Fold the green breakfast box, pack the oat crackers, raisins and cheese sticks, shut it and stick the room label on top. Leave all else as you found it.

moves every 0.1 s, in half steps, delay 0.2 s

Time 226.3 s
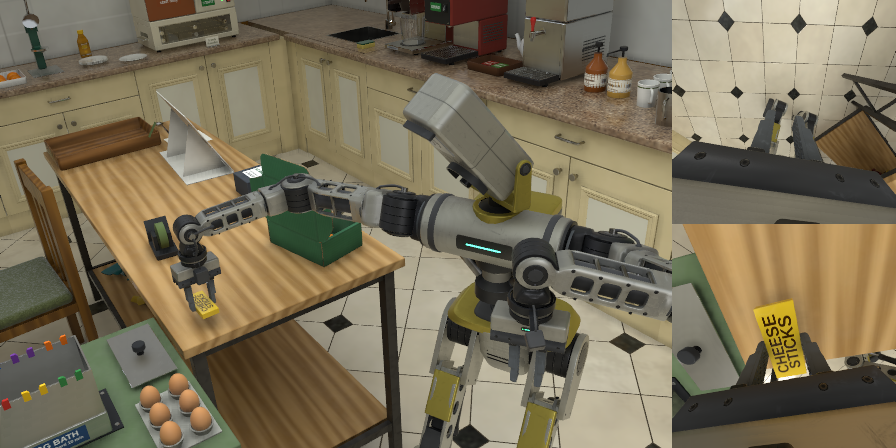C528 R398730593500600499582501557044e464674622 L564687454500600499408500540026e633651445

R569452436503462499500e512512512
R579464425500456500500e508510511
R582468422498454499500e505508504
R583468420499454497500
R583466420499454497500
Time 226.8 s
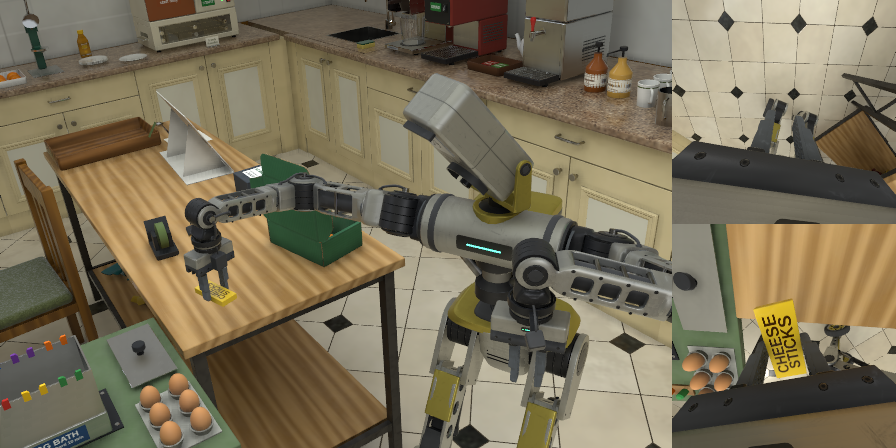C528 R417716575499600500555501584044e467676625 L564687454500600499408500540026e633652445

R583468420501454498500
R583468420501454498500
R584468418501454498500
R584468418499454497500
R583468420499454497500
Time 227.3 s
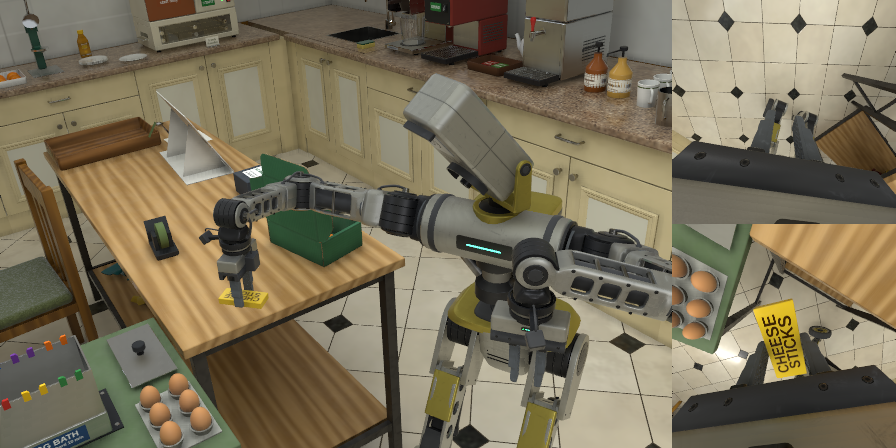C528 R438707553499600500516500599044e462672620 L564687454500600499408500540026e633652445

R583468420499454497500
R583468420501454498500e471456435
R583468420501454498500e473452427
R582466422498454499500e479450419
R582468422498454499500e485448415
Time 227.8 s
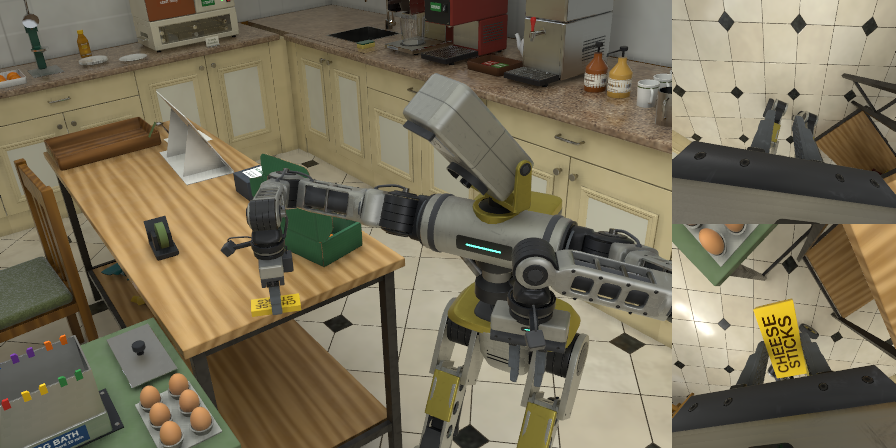C528 R459698532499600501474499597044e455662604 L564687454500600499408500540026e633651445

R583466420498454499500
R582466422501454498500
R579466423501456498500
R576468426500458500500
R559476442498466499500e516466426
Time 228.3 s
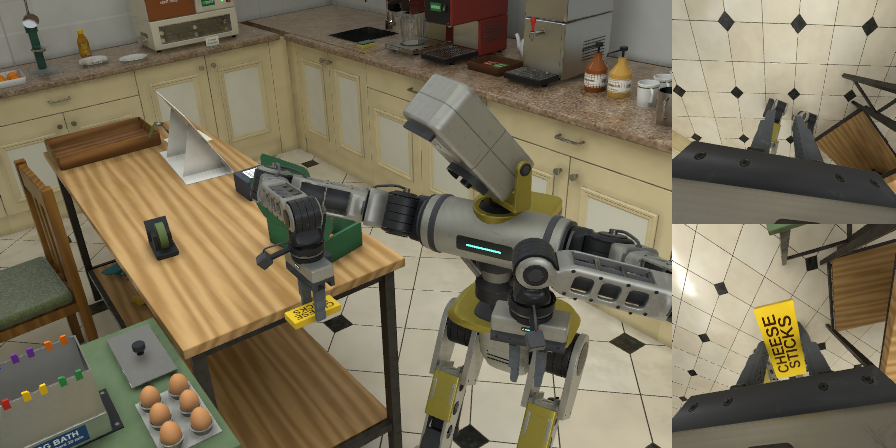C528 R479690513500600501440499580044e453649579 L564687454500600499408500540026e633652445

R534488467498480499500
R510496489
hold
hold
hold
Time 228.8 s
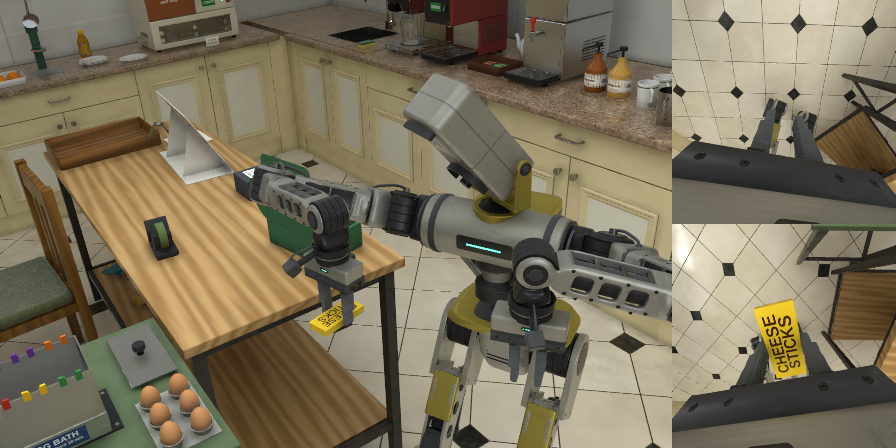C528 R487687505500600500428500569044e455644568 L564687454500600499408500540026e633652445

hold
B498500502
B493500506
B488500510
B483500514
B477500519
B472499523
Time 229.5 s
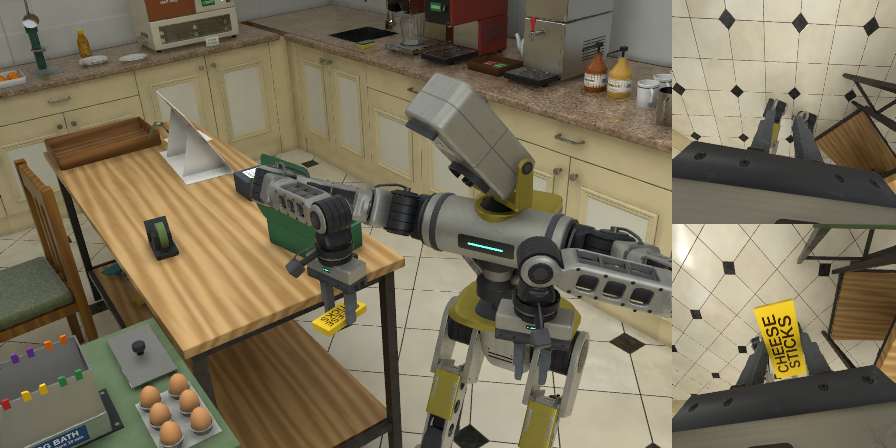C528 R490687506500600500427500568044e457644569 L568687457500600499408500538026e638652451

R504498502 B468499527
B464499531
B459499535
L502500501 B454498539
B450498542
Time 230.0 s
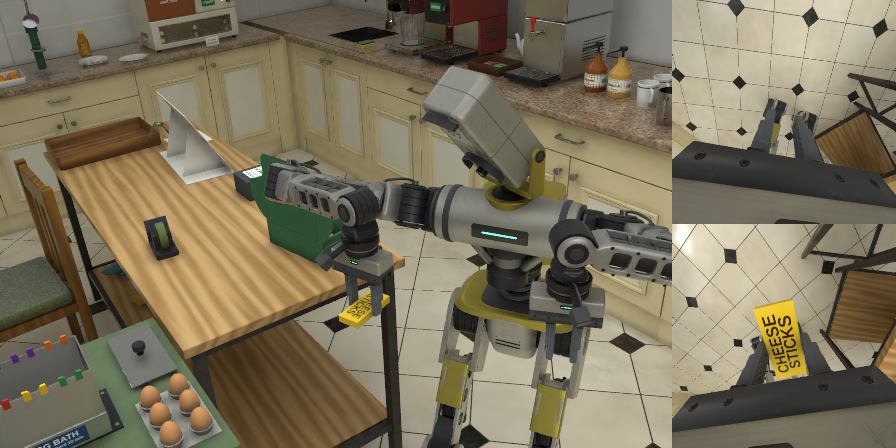C528 R504687512500600500420500560044e466644571 L586687470500600499404500529026e658652473

R500500500 L502500501 B447498545
B444498548
B440497551
B437497553
B434496556
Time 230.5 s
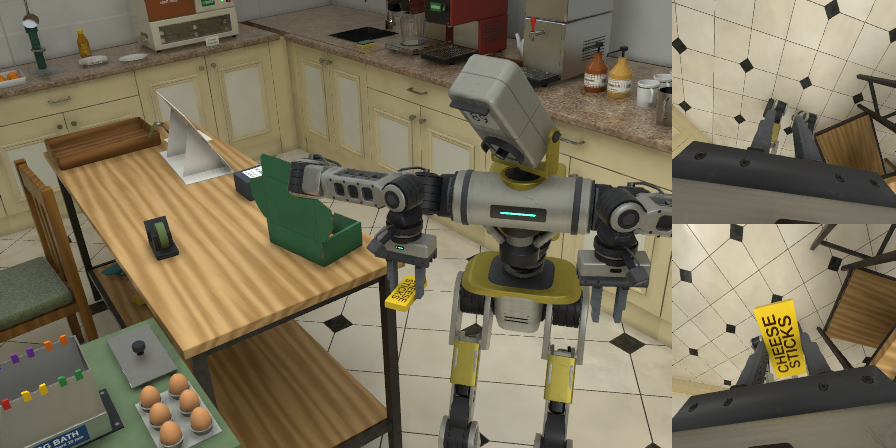C528 R529687527500600500410500545044e479644577 L617687501500600499401500511026e686652514

B431496558
B429496560
B428496561
B427496563
B425496564
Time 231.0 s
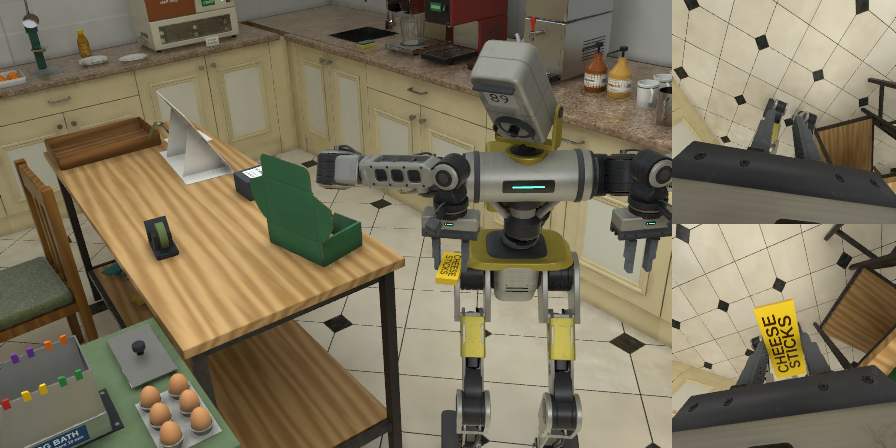C528 R551687547500600500404500527044e494644588 L643687539500600499400500492026e709652571

R500498500 B424496564
B424495564
B424495564
B424495565
B424496564
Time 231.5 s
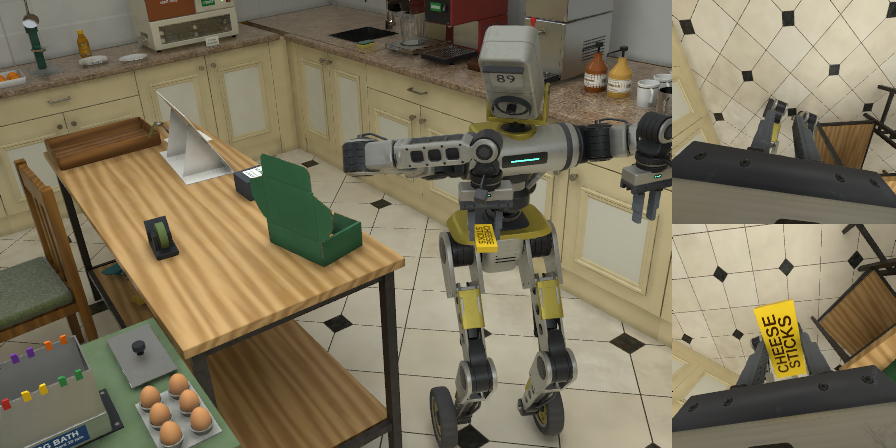C528 R574687580500600500400500501044e507644604 L665687596500600499406500466026e721652638

B425496563
B427496562
B429496561
B430496559
B432496557
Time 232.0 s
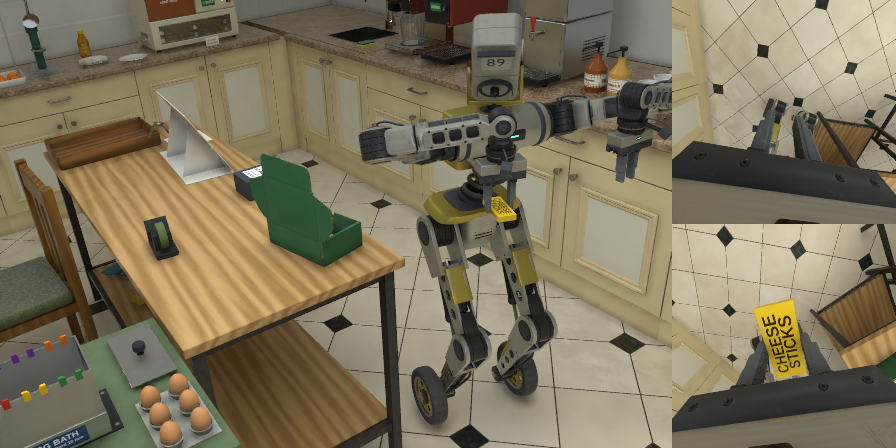C528 R586687611500600500402500480044e516644621 L671687646500600499415500447026e716652704

B435497555
B438497553
B441497550
B445498547
B449498544
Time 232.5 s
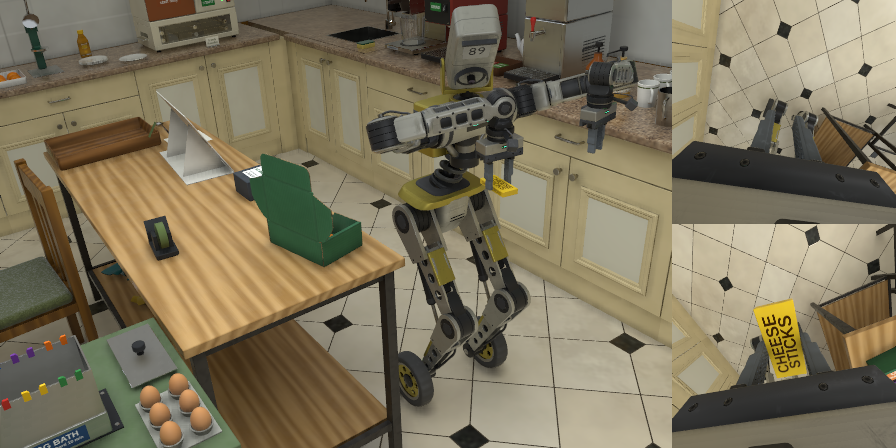C528 R591687645500600500409500458044e520644638 L666687698501600499429500429026e699652759

B452498541
B456498537
R498500499 B460499534
B465499530
L501500498 B470500526
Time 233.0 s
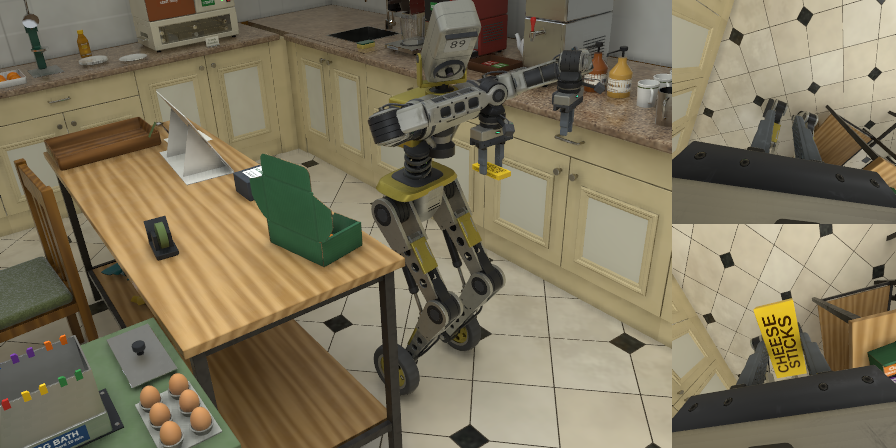C528 R590686666500600500416500446044e521644651 L658687729501600499439500421026e681652797

B475500521
B479500517
R498500499 L499500497 B484500513
B490500509
B495500505
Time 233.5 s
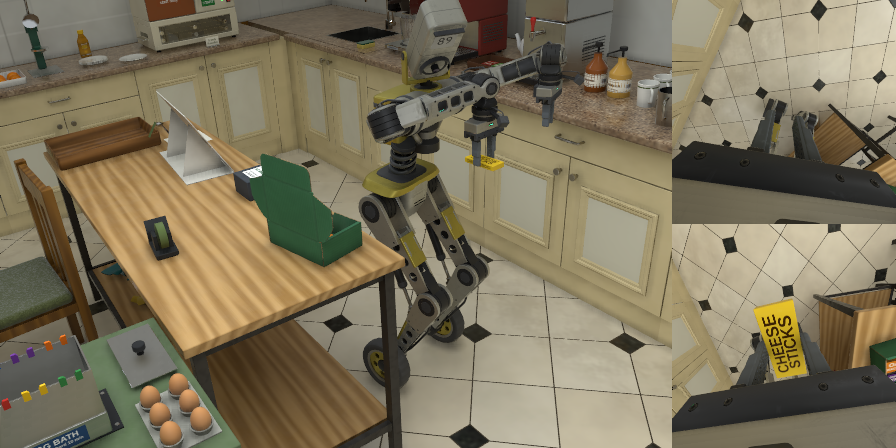C528 R588687679500600500420500439044e521644657 L651687747501600499446500416026e669652815

hold
hold
hold
B500500498
B500500494
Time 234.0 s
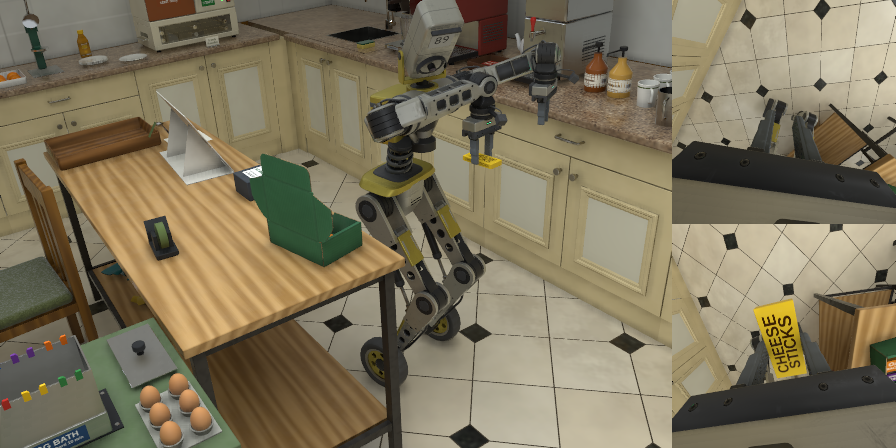C528 R588687681500600500421500438044e521644658 L649687749501600499447500415026e668651816

B499500488
B499500480
B500500473
R498500499 B500500467
L501500498 B500500462
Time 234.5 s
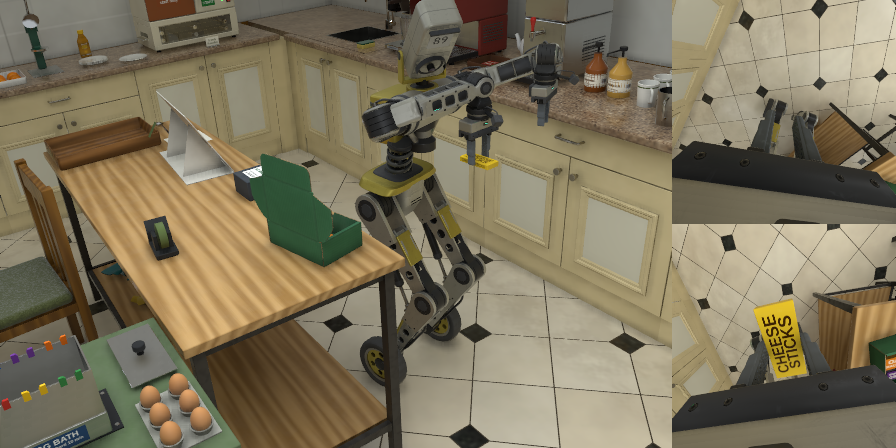C528 R583687679500600500419500442044e514644660 L648687745501600499443500417026e670651810

B500500456
L498500499 B500500450
B500500444
B500500439
B500500434
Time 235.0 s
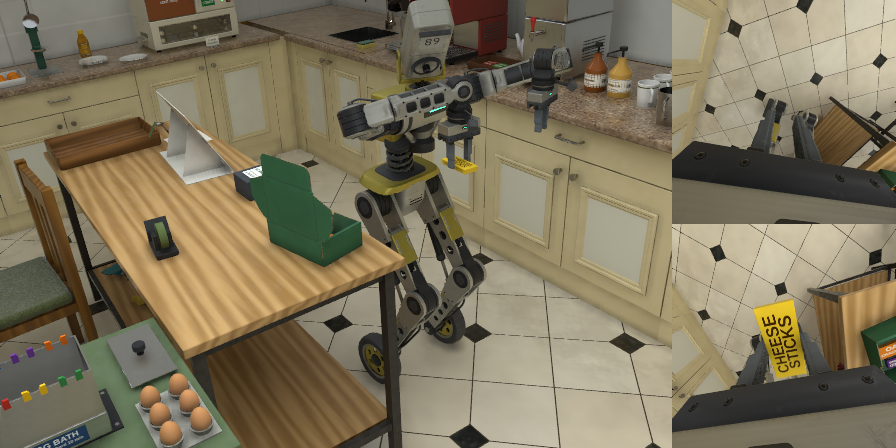C528 R567687675500600500410500456044e494644667 L642687729501600499431500428026e673651789

R498500499 B500500430
B500500427
B500500424
B500500421
L498500499 B500500418
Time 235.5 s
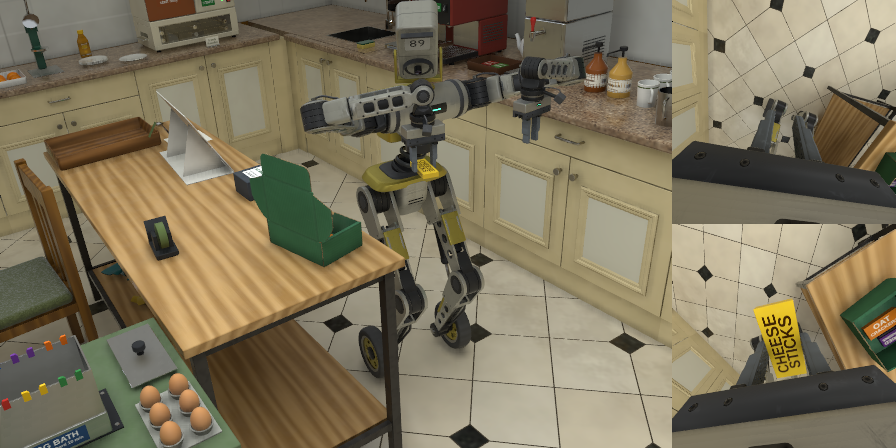C528 R540687674500600500402500480044e468644685 L626687708500600499415500447026e672651756

B500500416
B500500414
B500500414
B500500414
B500500414
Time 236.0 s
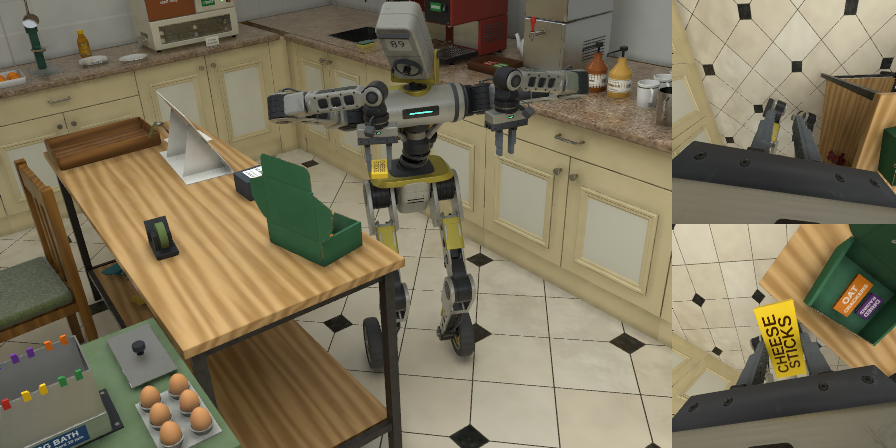C528 R506687683500600500401500514044e443644715 L598687686500600499402500479026e659651719

B500500414
B500500415
B500500417
B500500419
B500500422
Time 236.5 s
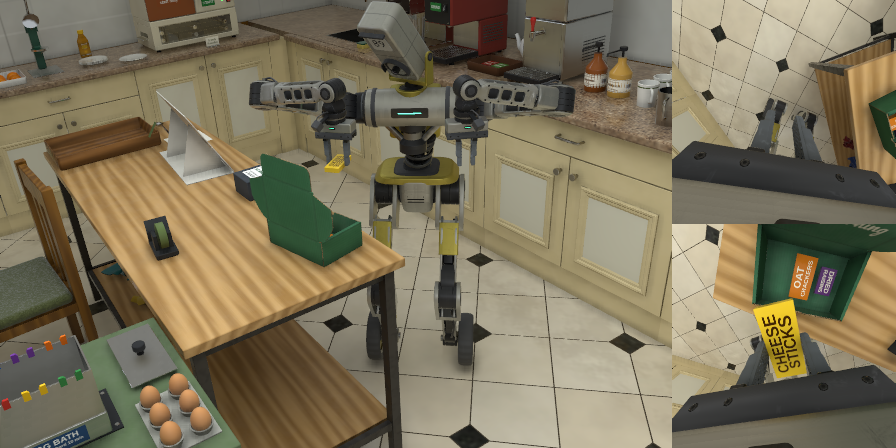C528 R479687701500600500410500544044e429644752 L567687675500600499401500511026e636651687

B500500425
B500500429
B500500433
B500500437
L501500498 B500500442
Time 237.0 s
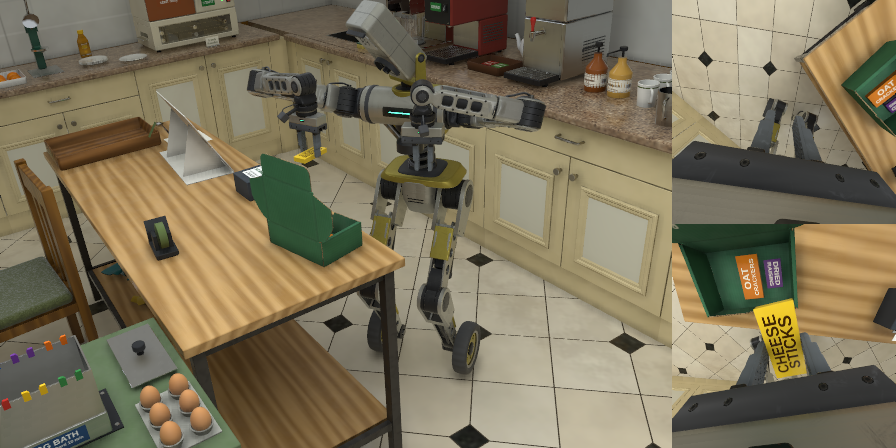C528 R461687723500600500426500567044e427644785 L539687674500600499407500537026e608651667

B500500447
B500500453
L502500501 B500500458
R501500498 B500500464
B500500471
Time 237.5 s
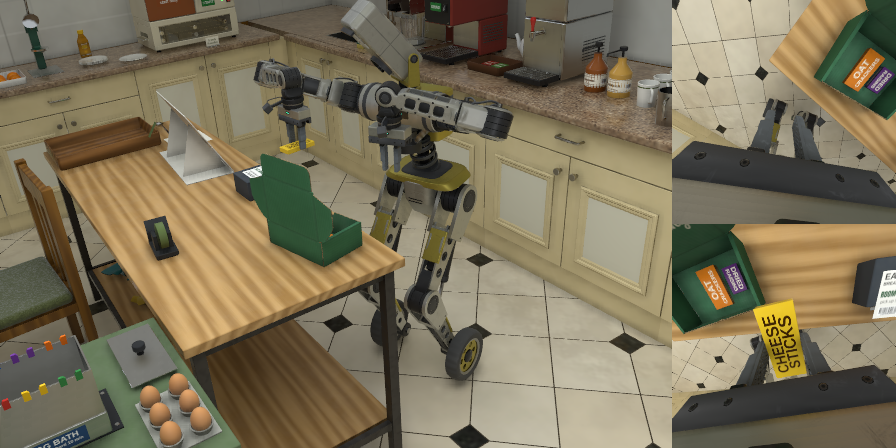C528 R453687739500600500439500579044e430644808 L521687677500600499415500553026e586651658

B500500478
L501500498 B500500484
R501498498 L503500499 B500500490
hold
hold
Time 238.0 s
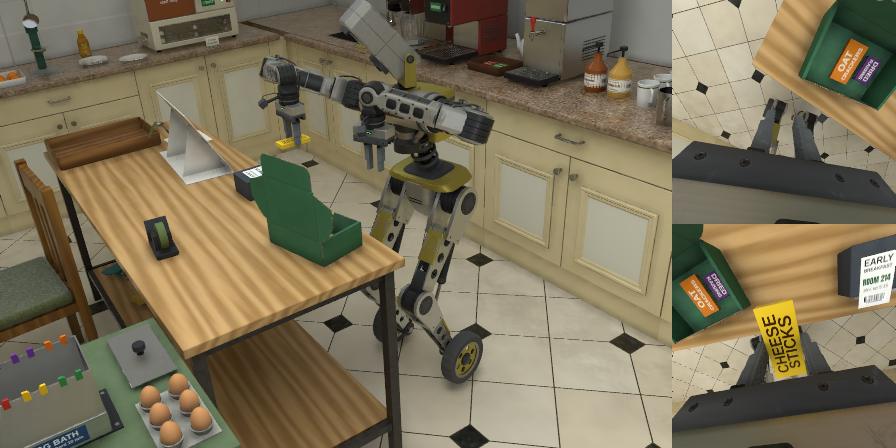C528 R450687748500600500446500584044e433644817 L512687680499600499420500560026e577652656

hold
hold
R516518459500496500500 L504530464500482500500
R529536416500494500500 L506558427500464500500
R537546396500492500500 L509574409503458499500
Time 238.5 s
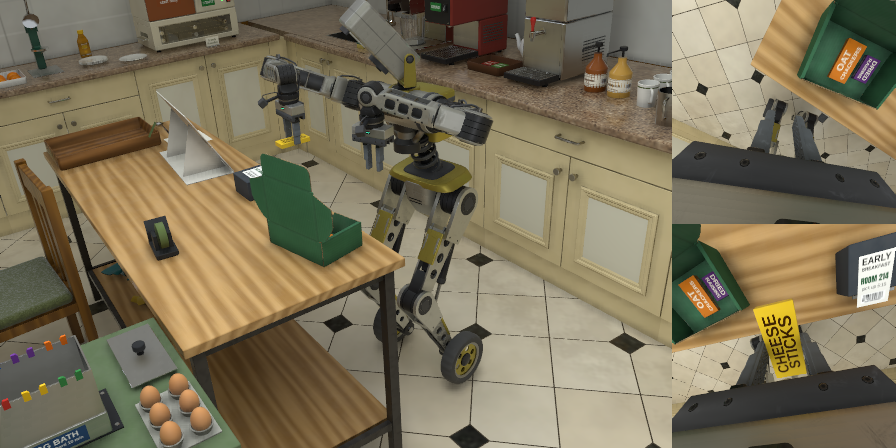C528 R451688745500600500445500584044e433644814 L512689678499600499418500557026e579653655

R536546398500492500500e511502399 L509572413502458501500
R536546402498492499500e520504399 L509568418500458500500
R537544400498490499500 L508564419498460499500
R535546399497490501500 L506542447498474499500
R535546399497492501500 L502514481
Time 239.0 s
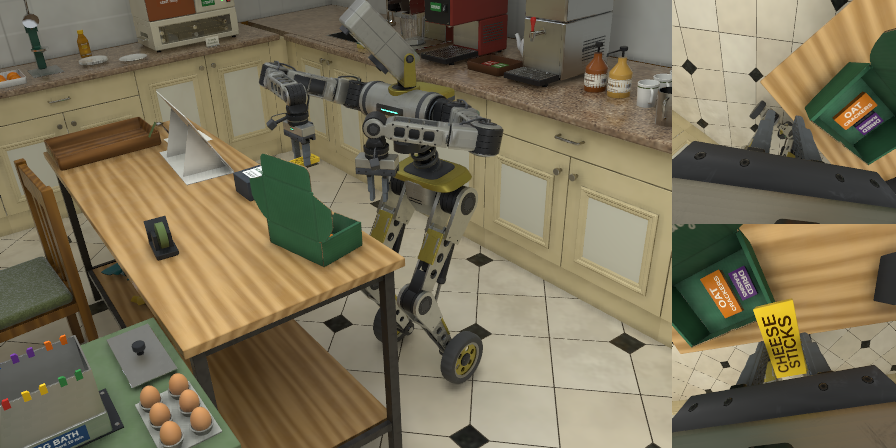C528 R459699721500600501440500580044e437645786 L514706657500600500403500525026e586662654

R535544399498492499500
R535544399498492499500
R535544399497492501500
R535544399499492502500
R534544403499492502500 L500500500
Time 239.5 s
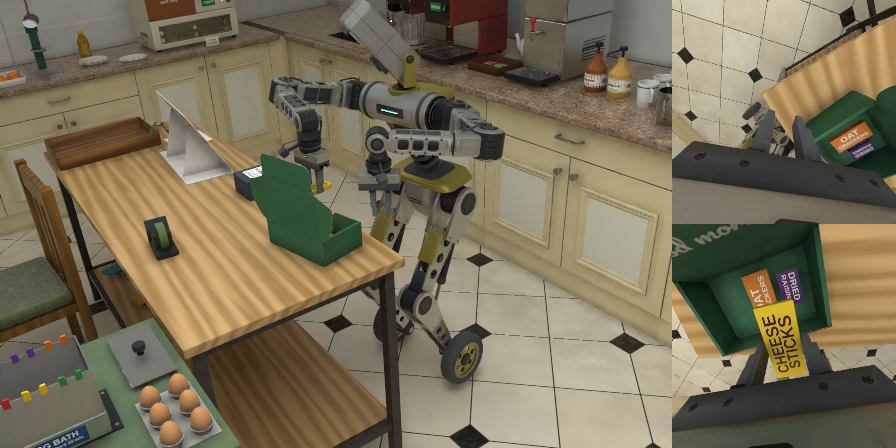C528 R468711694500600501434500575044e449654760 L515709653500600500402500517026e586663654

R530540410498492499500
R517526442
R506510474497498501500
R499502493
hold
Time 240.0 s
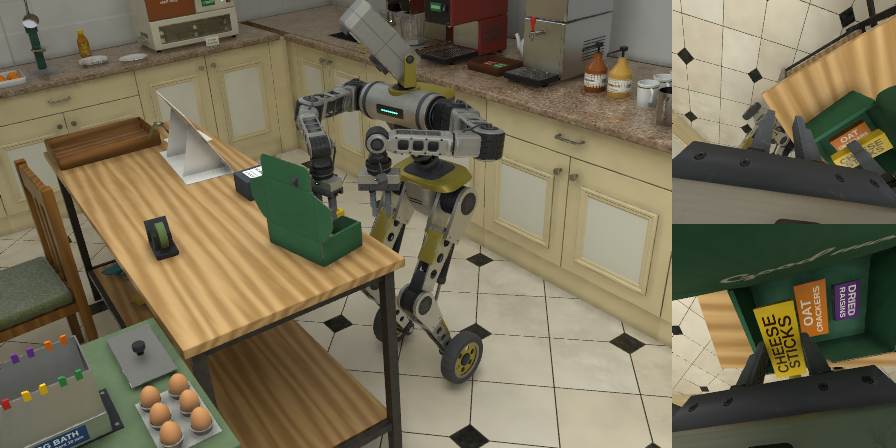C528 R475720673500600500430500571044e467662745 L515709652500600500402500517026e586663654

hold
hold
R498544499
R496590498
R498608499
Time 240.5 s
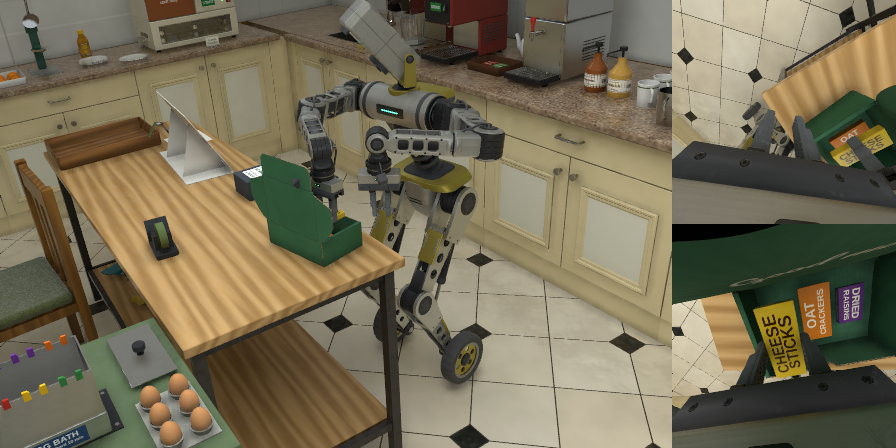C528 R475726673500600500429500571044e467664745 L515709653500600500402500517026e586663654

R496594498
R498566499
R500538500
R500516500
hold
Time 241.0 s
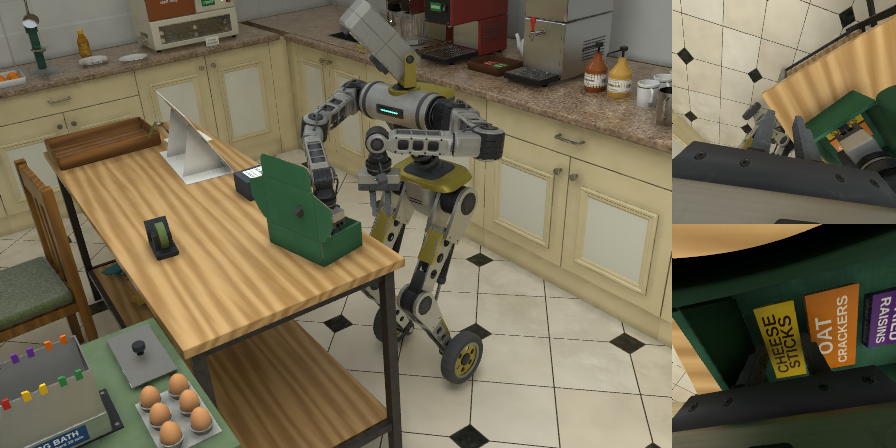C528 R475744673500600500429500571044e468676743 L515709653500600500402500517026e586663654

hold
hold
R500500500500500500510 L487496496508478506510
R500496500 L474492490515454510500
R501476498 L468490484517444511500
R500450500 L468488484517444511500
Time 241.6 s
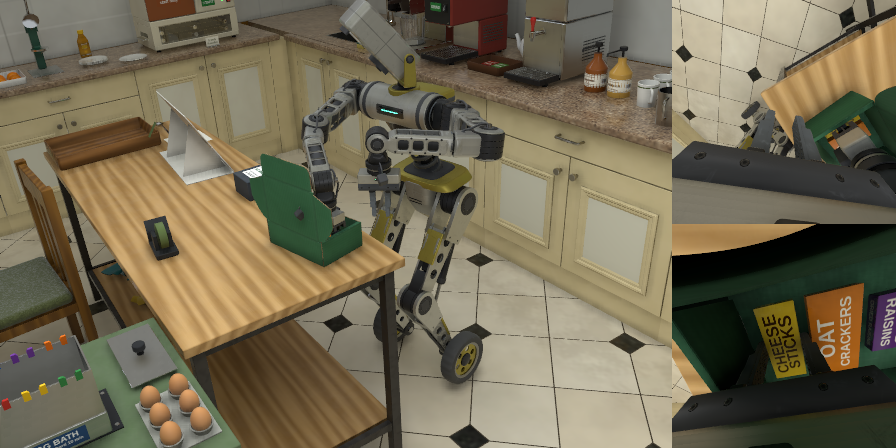C528 R475745673500600500429500571054e469676743 L513709652497600503400497507036e585663654

R500424500 L468488484517444511500e496498500
R500410500 L468488484517444511500e496496500
R499412502 L468488483516444512500e500498500
R495424506501504498500 L467488482514446511500
R471446528501526494500 L459488474514454507500
